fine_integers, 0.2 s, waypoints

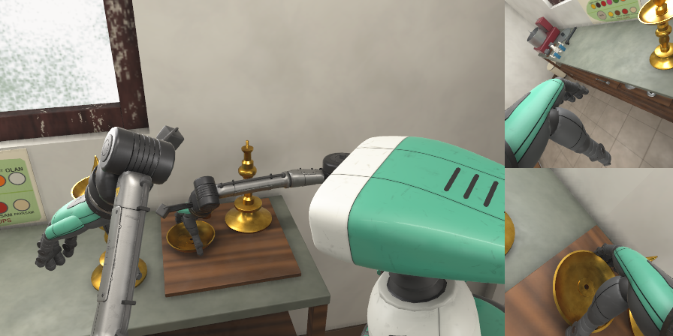R 636 -318 809, 0 0 -100, 75 -66 0, 96, tips 15 -20 119, 21 117 117, 4 112 122, -13 111 120, -27 104 102. L 520 134 1137, 0 0 -100, -100 0 0, 96, tips 15 12 123, 21 -106 124, 4 -106 125, -13 -107 122, -28 -104 102. Base. Camera 143 514 1568, 31 -81 -50, -94 -35 -1
63599,-31783,80923,-28598,-12986,41,9600,1502,-2006,11898,2079,11718,11704,394,11178,12245,-1271,11087,11971,-2712,10367,10247,51986,13359,113748,-22196,22210,46,9600,1508,1201,12308,2108,-10567,12423,400,-10620,12530,-1252,-10690,12154,-2813,-10438,10221,0,0,0

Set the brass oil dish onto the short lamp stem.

63651,-31716,83357,-28618,-13002,38,9600,1267,-138,12407,2076,10538,12168,402,10306,12419,-1189,10512,12160,-2795,10661,10008,52003,13341,113747,-22197,22211,50,9600,1508,1201,12308,2108,-10567,12423,400,-10620,12530,-1252,-10690,12154,-2813,-10438,10221,-4,-1,1
